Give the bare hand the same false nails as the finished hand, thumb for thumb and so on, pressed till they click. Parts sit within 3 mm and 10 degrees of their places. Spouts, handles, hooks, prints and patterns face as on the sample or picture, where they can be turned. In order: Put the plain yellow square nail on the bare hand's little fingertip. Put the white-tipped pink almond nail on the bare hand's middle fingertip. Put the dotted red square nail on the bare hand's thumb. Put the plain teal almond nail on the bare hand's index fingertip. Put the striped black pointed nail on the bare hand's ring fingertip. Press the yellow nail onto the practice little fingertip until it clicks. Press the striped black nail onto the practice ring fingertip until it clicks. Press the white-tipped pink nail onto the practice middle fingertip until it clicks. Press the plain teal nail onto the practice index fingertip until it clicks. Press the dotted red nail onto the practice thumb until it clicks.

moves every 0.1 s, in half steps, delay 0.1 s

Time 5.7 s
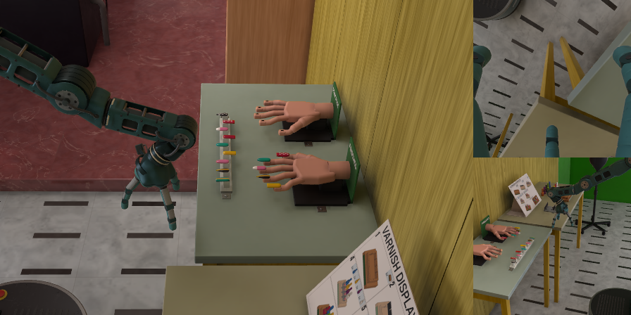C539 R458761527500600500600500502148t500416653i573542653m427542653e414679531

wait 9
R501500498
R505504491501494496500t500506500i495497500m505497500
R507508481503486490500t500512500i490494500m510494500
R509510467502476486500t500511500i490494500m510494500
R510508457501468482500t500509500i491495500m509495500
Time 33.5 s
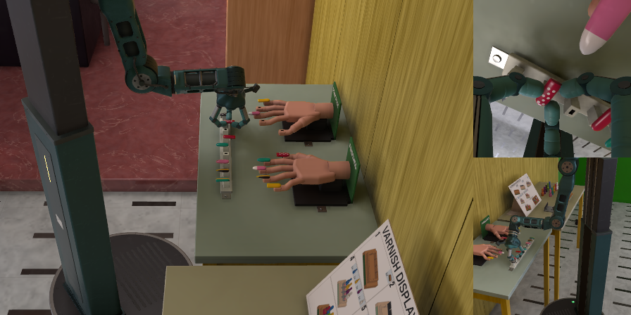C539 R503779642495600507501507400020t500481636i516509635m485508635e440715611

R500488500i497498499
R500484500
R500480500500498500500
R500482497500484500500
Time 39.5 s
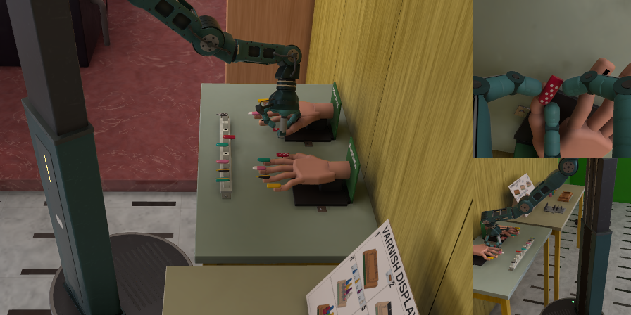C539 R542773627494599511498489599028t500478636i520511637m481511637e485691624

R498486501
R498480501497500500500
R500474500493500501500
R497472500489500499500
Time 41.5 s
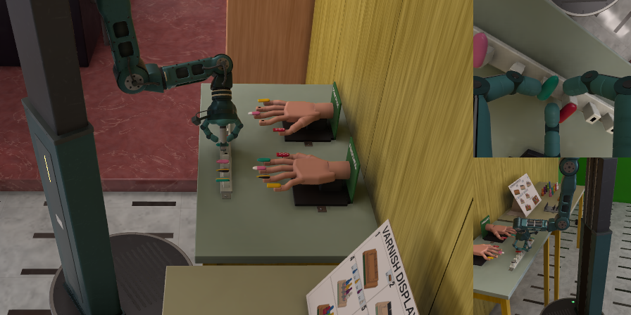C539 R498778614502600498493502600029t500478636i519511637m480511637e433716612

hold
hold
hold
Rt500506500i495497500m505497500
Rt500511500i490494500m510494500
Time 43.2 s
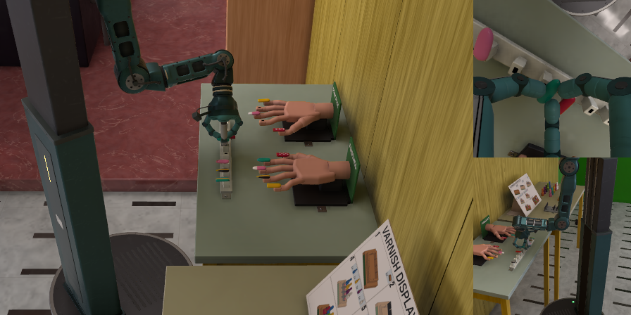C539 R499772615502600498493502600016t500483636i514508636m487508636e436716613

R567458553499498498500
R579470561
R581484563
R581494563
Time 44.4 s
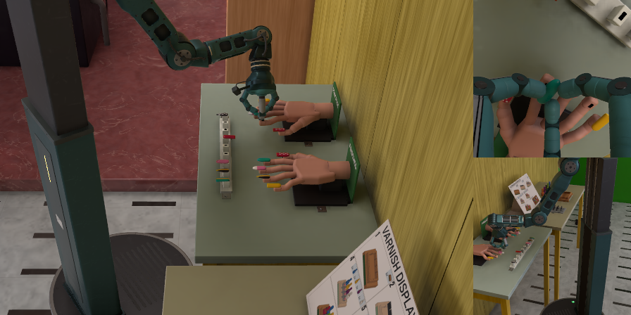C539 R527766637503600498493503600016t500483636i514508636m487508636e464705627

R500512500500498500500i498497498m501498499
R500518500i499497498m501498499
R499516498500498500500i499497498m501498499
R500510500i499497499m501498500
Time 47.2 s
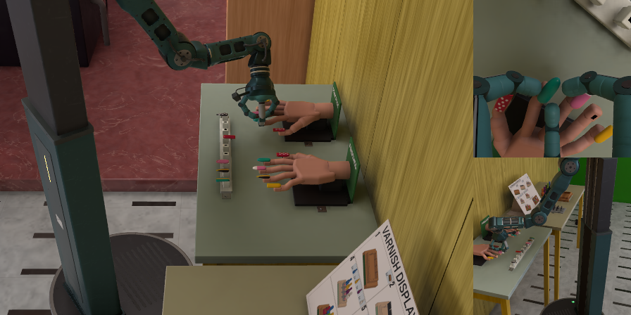C539 R527770637503600498492502600028t500477637i519511636m481511636e464705627

R493480488498498501500
R483482467
R470488442498496501500m500500501
R459492422497496503500
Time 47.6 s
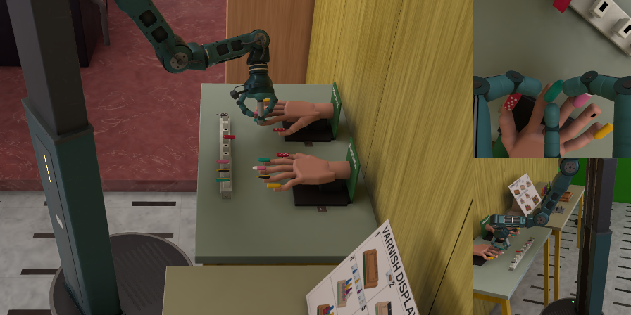C539 R524767631503600497490503599028t500478637i519511636m481511636e460708624

R453496409497496503500
R452502407498496501500
R452508407498496501500
R453512409496496501500
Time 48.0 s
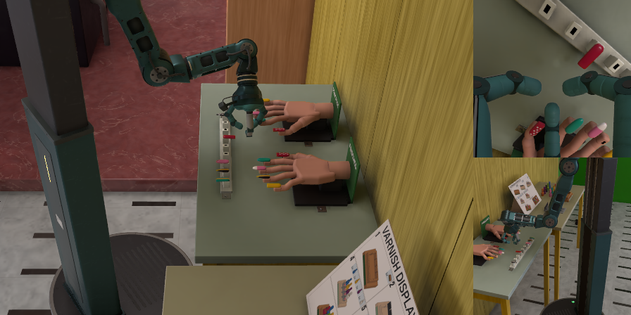C539 R514767612502600496487504599028t500477637i519511636m481511637e447714615

R453516409
R453522409497498503500
R454528413497496503500
R459532422
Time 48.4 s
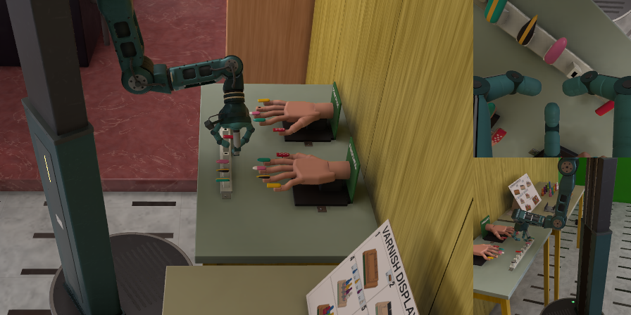C539 R504771593500600494485506599028t500477637i519511636m481511637e435716610

R466532437497498500500
R477526457497498500500
R488522476
R498518491
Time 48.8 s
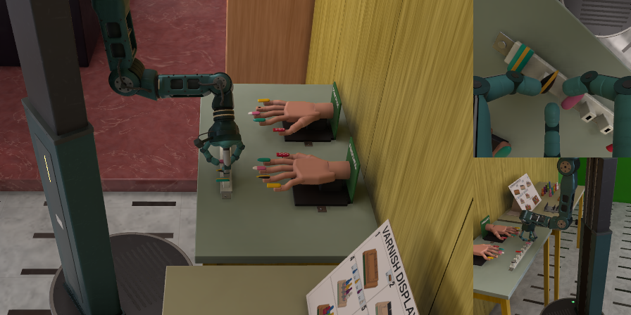C539 R499777583500600494483506598028t500477637i519511636m481511637e430716609

R500514500
R501510502
hold
hold
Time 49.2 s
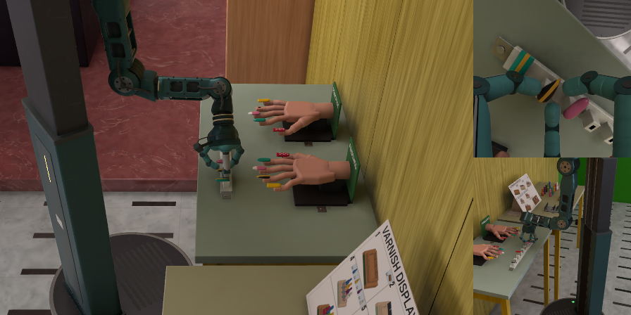C539 R499779583500600493483507598028t500477637i519511636m481511637e430716609

hold
R500500500
Rt500506500i496497501m505497500
Rt500511500i491495501m509495500
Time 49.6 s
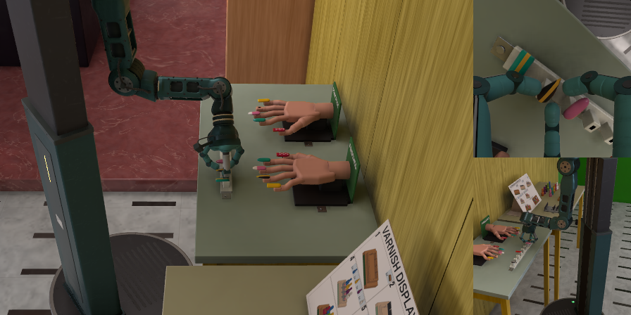C539 R499779583501600493483507598026t500479637i519511636m482511637e430716609

Rt500502499i498499499m503498498
Rt500501498i497498497m503498497
Rt500501497m502499496
Rt500504498i496498498m504498498
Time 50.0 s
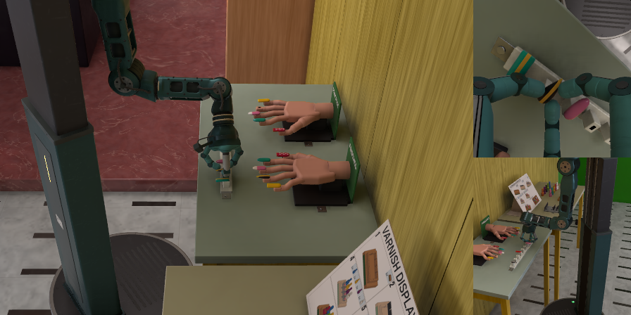C539 R499779583501600493483507598017t500482636i514508635m486508635e430716609

hold
R500498500m502499500
R500496500
R500492500
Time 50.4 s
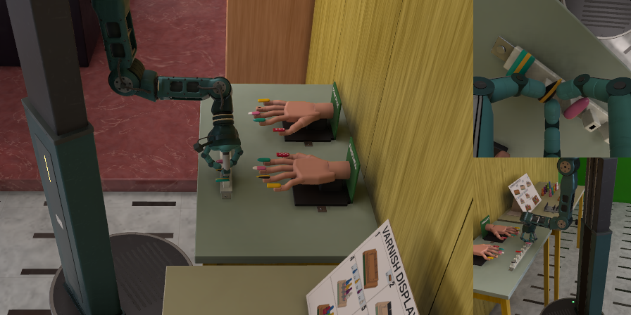C539 R499779583501600493483507598015t500483636i512507635m487507635e430716609

R500486500t500504499
R500482500
R502478509
R507472521
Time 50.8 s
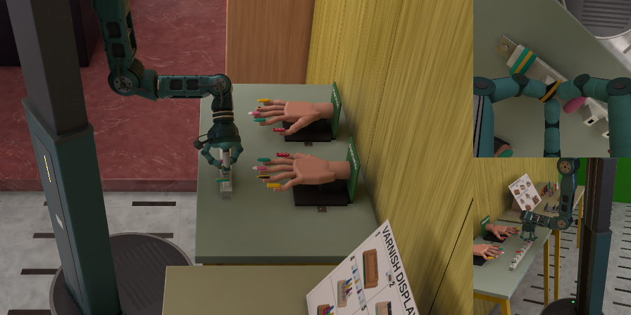C539 R499775583501600493483507598015t500483637i512507635m487507635e430716609

R516466544
R527462571502500499500i497498498m502498499
R535466593
R539472603
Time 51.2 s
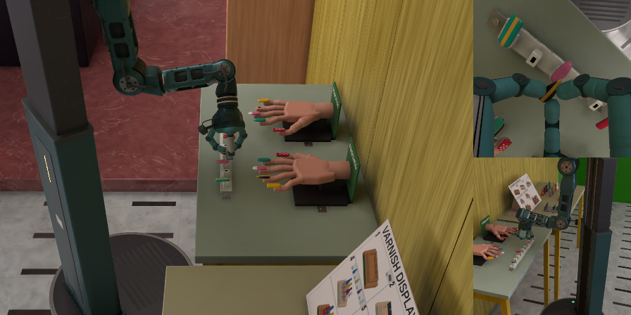C539 R504768596501600493483507598014t500483637i512507635m487507636e435716611

R538480606503500500500
R538484606i498497498m502498500
R538490606
R538492606503500497500
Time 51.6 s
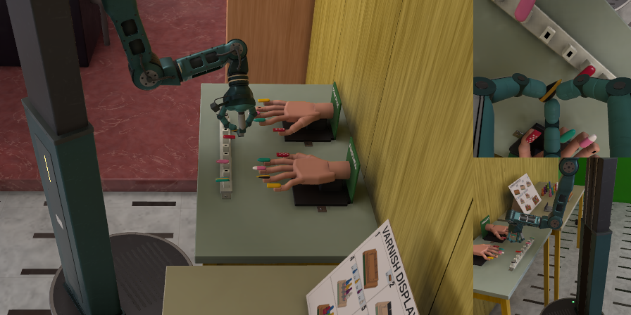C539 R512765618502600494483506598014t500483637i512507635m487507636e446714617

R538496606
R538498606
R540502605t500504497i498497498m502498499
R539504603i498497498m501498499
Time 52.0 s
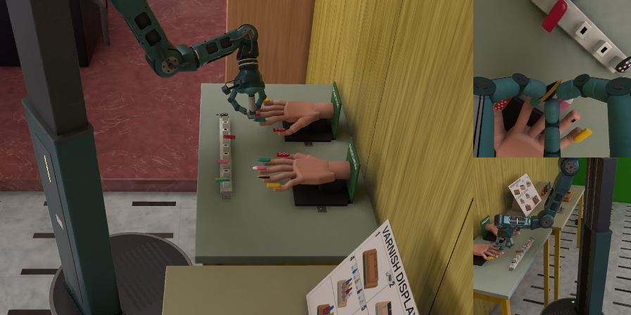C539 R520764640503600494483506598014t500483637i512507635m487507636e458708628

R533506590504500499500i498497498m501498499
R524506563i498497498m501498499
R514506535i498497498m501498499
R504502515i498497498m501498499
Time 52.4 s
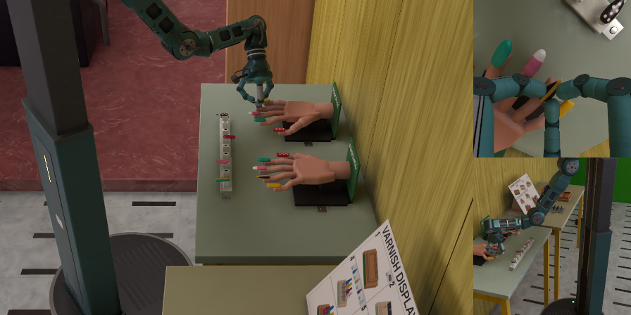C539 R525766655503600496483504599014t500483637i512507635m487507636e466701637

Ri498497499m501498500
Ri498497499m501498500
Ri498497498m501498499
R500504500i498497498m501498499
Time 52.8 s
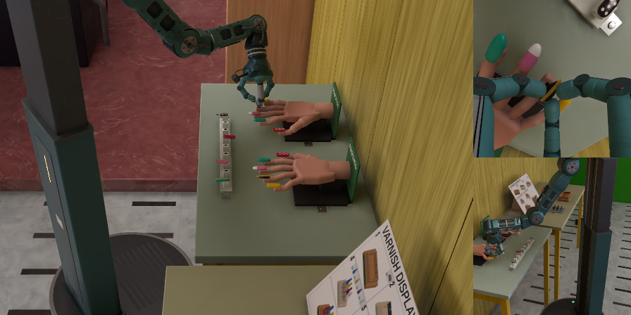C539 R525766655503600496483504599014t500483637i512507635m487507637e467701637

R500512500497500500500i498497498m501498499
R499516498i498497498m501498499
R499514498i498497498m501498499
R500510500i498497498m501498499
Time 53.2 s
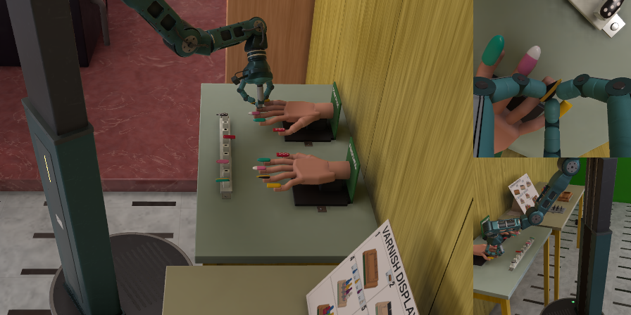C539 R525768655503600495483505598014t500483637i512507635m487507636e467701638

R501508502i498497498m501498499
R500508500i498497498m501498499
R500506500t500503498i498497498m501498499
R500506500i498497498m501498500
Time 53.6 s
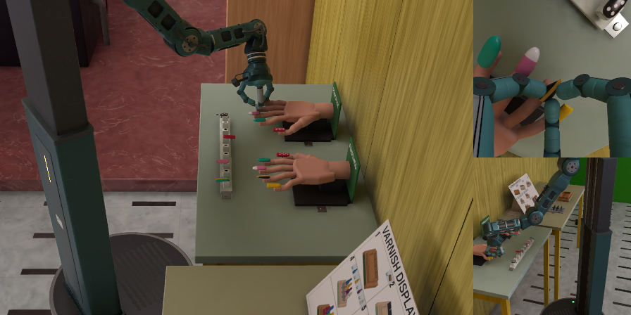C539 R525770655503600495483505598014t500483637i512507635m487507636e467700638

R500506500i498497498m501498500
Ri498497498m501498499
Ri498497498m501498499
Ri498497498m501498499
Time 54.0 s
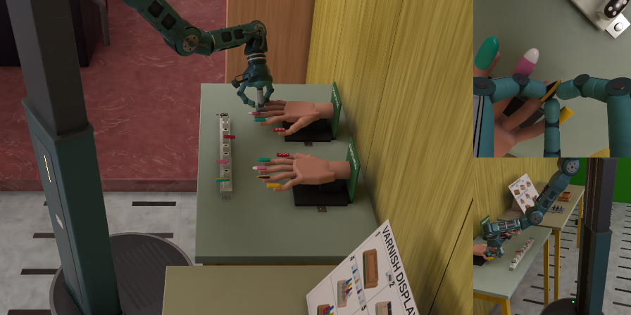C539 R525771655503600495483505598014t500483637i512507635m487507636e467700638

Ri498497498m501498499
Ri498497498m501498499
Rt500502499i499499499m501499500
Rt500500501i499500500m500500501
Rt500499500i501501500m499501500
Rt500498500i502501500m498501500
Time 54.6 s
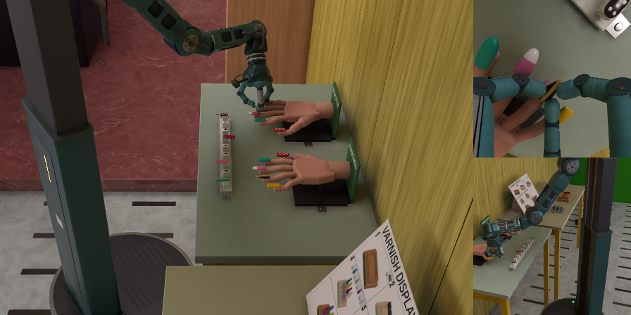C539 R525771655503600495483505598015t500483637i512507636m487508637e467700638

Rt500497500i503502500m497502500
Rt500496500i503502500m497502500
Rt500496500i505503500m495503500
Rm495503500
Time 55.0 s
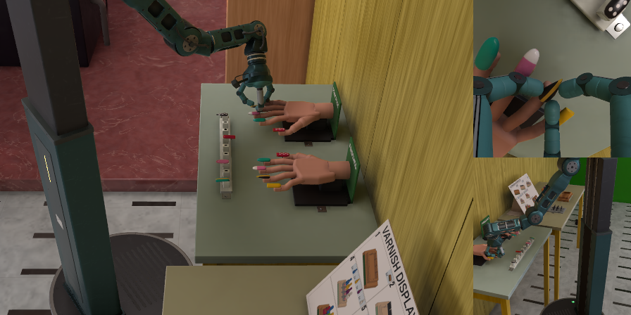C539 R525771655503600495483505598023t500479637i516509636m484509636e467700638

Ri503502501m495503500
hold
hold
R500498500
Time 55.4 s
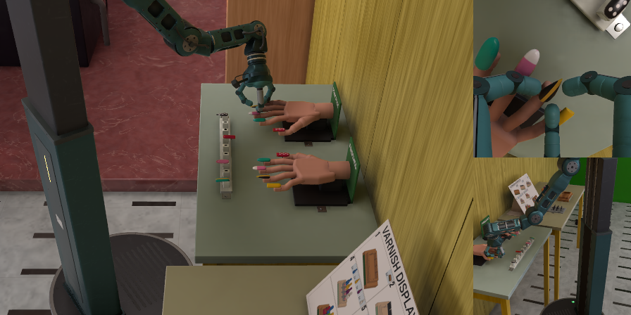C539 R525771655503600495483505598029t500477637i519511636m479512636e467700638

R498492501
R498484501m501500500
R504478505496488498500m502499500
R509478511491470495500
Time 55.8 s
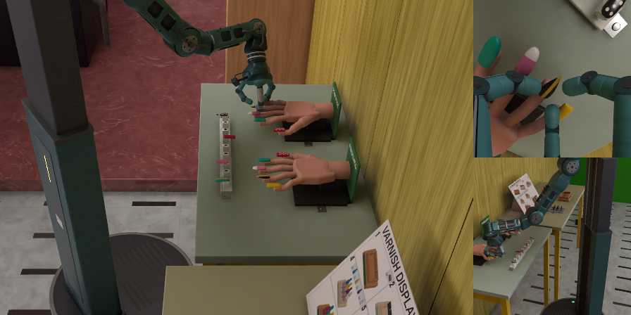C539 R525768655504600494481506598029t500477637i519511636m480512636e467701638

R519476523485450492500
R529474538480434491500
R533476543478434492500
R528486534479446494500
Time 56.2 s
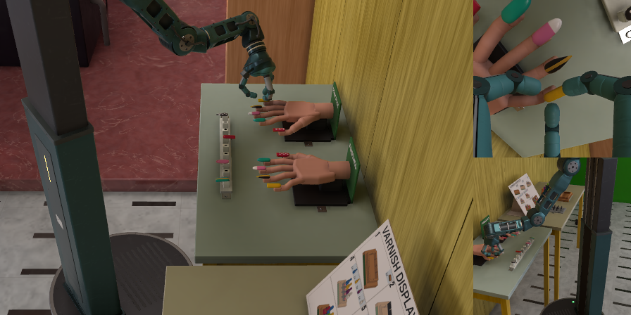C539 R531763662513598485444520580028t500477637i519511636m481511636e464701642

R518496519486466496500
R506500508495484497500
hold
R499500498
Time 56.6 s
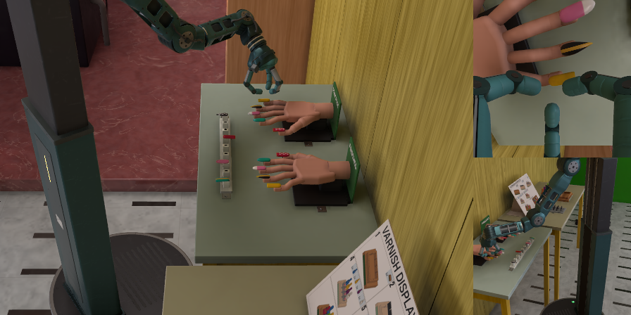C539 R533762664518597481432526569028t500477637i519511636m481511636e463701643

hold
Rt500504501i500500502m501500503
Rt500518507i500500511m500500511
Rt500535507i501500520m504498520
Rt500547499i496498520m504498521
